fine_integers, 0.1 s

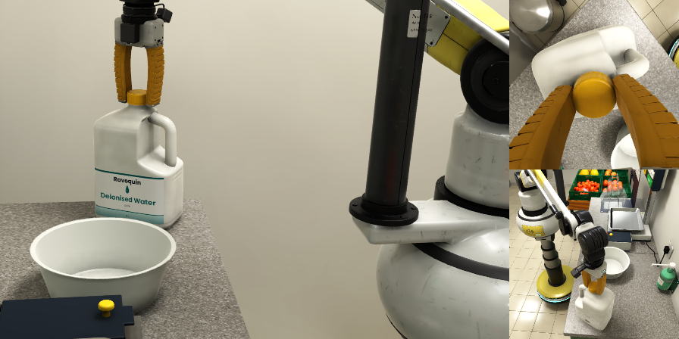R 649 465 256, 0 0 -100, -53 -85 0, 43. Camera -914 561 671, 92 -20 -33, -20 -98 5
64944,46503,25616,30177,-8715,2,4271

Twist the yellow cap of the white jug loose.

64845,46404,25916,27511,-15159,0,3369
